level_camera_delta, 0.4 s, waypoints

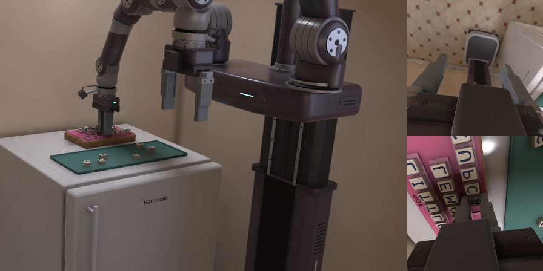R -302 503 1860, 0 100 1, 70 1 -71, 20. L -19 234 1071, 0 100 0, -65 0 76, 94. Base. Camera 554, 2 26 97, 100 -8 0

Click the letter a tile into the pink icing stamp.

R501508500500500500480 L500500500
